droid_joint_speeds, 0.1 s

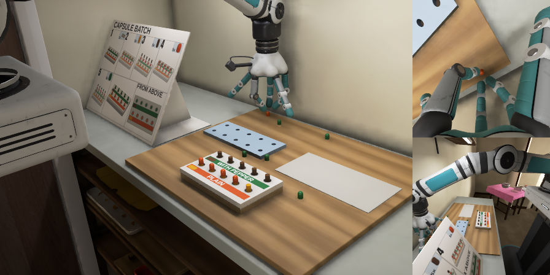R joints -14 78 39 0 63 14, 770 177 45, -1 0 -100, 100 0 -1, 19, tips 0 -18 146, 113 -37 129, 10 14 146, -10 14 147, -113 -37 129. Torso joints 807. Base. Camera 2 -589 451, 53 74 -41, 79 -61 -8

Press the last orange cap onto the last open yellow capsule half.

[0.00, 0.14, -0.12, 0.00, -0.02, 0.00, 0.93, 0.000, 0.031, -0.010, -0.011, 0.005, 0.011, -0.020, -0.020, -0.020, 0.021, -0.031, -0.009, 0.018, 0.008, 0.016, 0.000, 0.000, 0.000, 0.00]
